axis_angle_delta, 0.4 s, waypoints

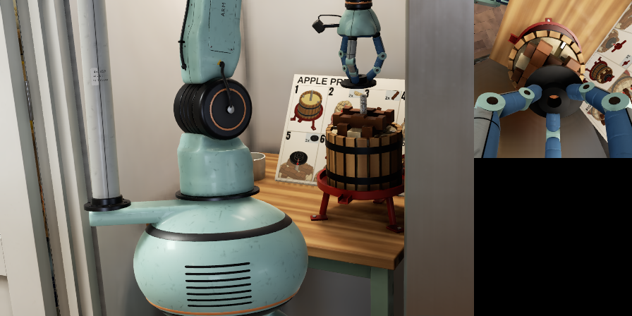R 221 -324 1058, 2 0 -100, 88 -48 1, 32, tips 0 -23 147, 22 13 146, -20 12 146. Base. Camera -1533 -68 1423, 95 2 -30, 0 -100 -6

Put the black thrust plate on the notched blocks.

position: -1.4 -0.7 -1.1; rotation: -0.46 0.85 0.24 0.5; gripper: 1.8; thumb: 0.0 1.3 -0.6; index: -1.6 -1.1 -0.8; middle: 1.5 -0.9 -0.8
base: 0.0 0.0 0.0
